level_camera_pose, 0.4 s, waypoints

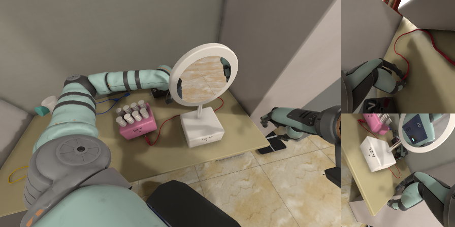R 232 313 142, 18 98 9, -46 0 89, 18, tips 12 18 105, 13 60 105, 5 37 63. L 20 434 410, -5 96 26, -98 0 -19, 0, tips 16 -32 102, 20 -46 102, 5 -36 59. Base. Head 35 42. Camera 1246, -12 80 58, 99 15 0
R558578285518598509454500589018t500500500i500500500m500500500 L505609352495596526402500481000t500500500i500500500m500500500 B500500500 E500500

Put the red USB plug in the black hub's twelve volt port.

L504610354495598517403499475023t497515503i487477503m500500503
